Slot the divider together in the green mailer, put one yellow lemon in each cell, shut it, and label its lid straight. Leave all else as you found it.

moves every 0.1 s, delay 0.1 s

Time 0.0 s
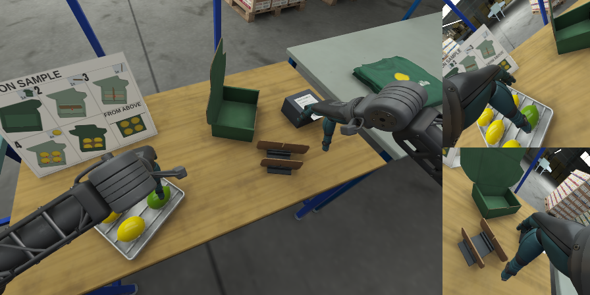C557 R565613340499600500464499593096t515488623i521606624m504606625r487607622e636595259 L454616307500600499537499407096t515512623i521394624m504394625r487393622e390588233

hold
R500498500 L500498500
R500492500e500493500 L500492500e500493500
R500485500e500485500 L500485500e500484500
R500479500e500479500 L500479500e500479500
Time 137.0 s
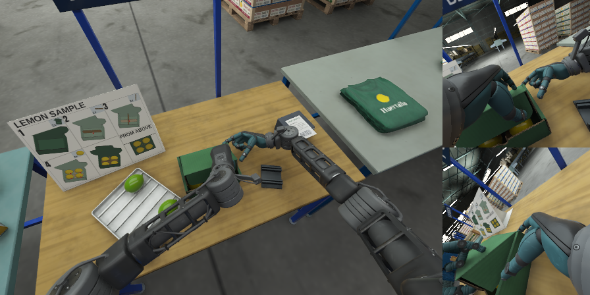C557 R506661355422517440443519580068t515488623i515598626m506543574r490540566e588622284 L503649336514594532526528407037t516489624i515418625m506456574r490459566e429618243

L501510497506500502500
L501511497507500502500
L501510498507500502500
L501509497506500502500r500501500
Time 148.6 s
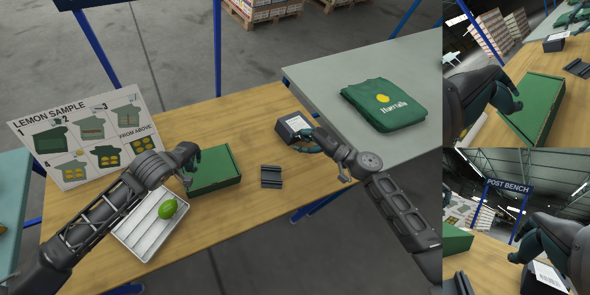C557 R570646355438562549469424557015t516525625i515567625m506543574r490540566e619629233 L473644330517598508463514408000t516463622i517444622m506457572r490460565e400606233

R543519512521518499500t501511497i502485496m500500498r500500498 L467500507506526505500t499511503i498489503
R536518512518516499500t500504499i500496499m500500499r500501500 L468500507505525504500r500500501
R530516511515514499500t501515497i502490497m500500498r500500498 L471500506505523504500
R522511508511510499500t499498501i499507502m500500501r500500501 L479500504504518503500
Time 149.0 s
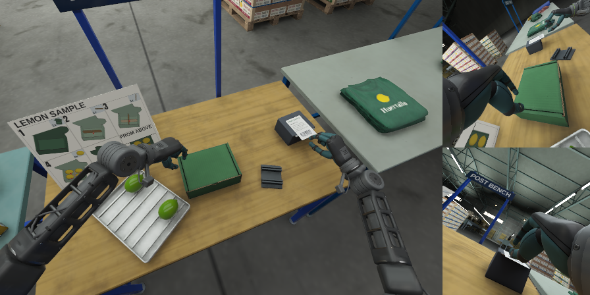C557 R585653360453548574479412543003t516532623i516558623m506543573r490541565e603640230 L460644333514599510434517426014t515474625i515433625m506456574r490460566e396602232

R513507505507507500500t500503499i500497500m500500501r500499500 L488500502503512502500
R507503502t499493502i498508503r500500501 L495500501501506501500
Rr500500501
hold
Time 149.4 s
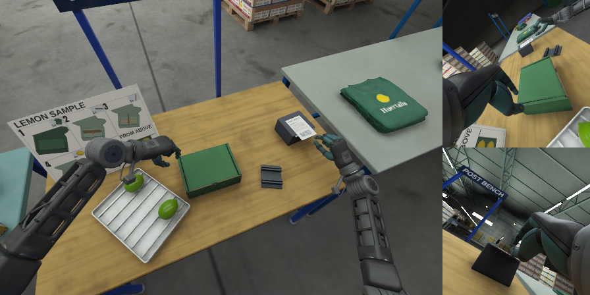C557 R591656362459541582482409536004t515533623i516560625m506543574r490540565e593644233 L455644334514598511424518438014t515474625i515433625m506456574r490460566e396602232

L500500500
R500501501
R499504505
R498507509
R497508513
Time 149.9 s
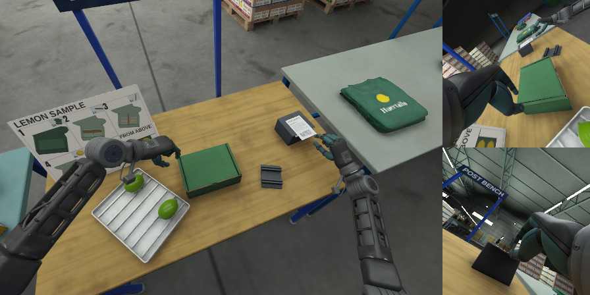C557 R590657363459541582482409537008t515530624i515563626m506544574r490540566e593644235 L455644334514598511424517438014t515474625i515433625m506456574r490460566e396602233

R496508515e498499515
R495505514500501499500e499499513
R495502512e498499511
R495501511e498499510
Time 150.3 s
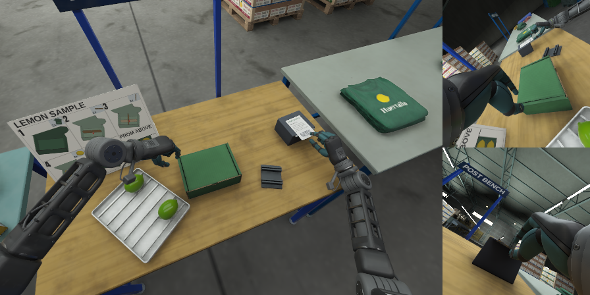C557 R588660369460541582482409537008t515530624i515563626m506544574r490540566e592643241 L455644334513599511424517438014t515474625i515433625m506456574r490460566e396601233

R496500509
R498499505
R499500501
hold
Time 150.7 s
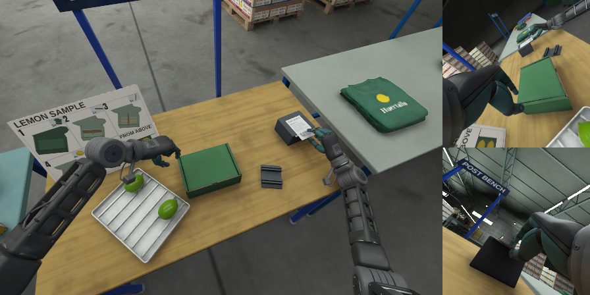C557 R587660373460541582482409537008t515530624i515563626m506544574r490540566e591643243 L455644334513599511424517438014t515474625i515433625m506456574r490460566e396602233

hold
Rt500505500i501494500
hold
Rt500505500i501493500
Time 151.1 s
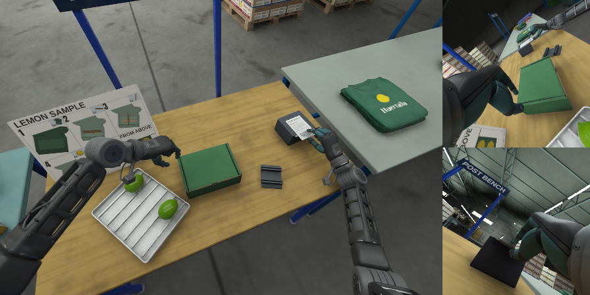C557 R587660372460541582482409537005t515532624i516561626m506544574r490540566e591643243 L455644334513599511424517438014t515474625i515433625m506456574r490460566e396601233

Rt500504500i501493500
Rt500504500i501493500
Rt500504500
Rt500505500i500497499
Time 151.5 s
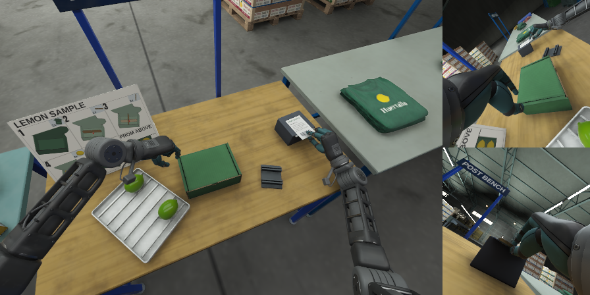C557 R587660372460541582482409537000t515537624i517553626m506544574r490540566e591643243 L455644334513599511424517438014t515474625i515433625m506456574r490460566e396601233

Rt500502499i500497499
Rt500506497i501491497m500500499r500500498
Rt501511495i502485494m500500497r500500497
Rt502513495i503484494r500500497
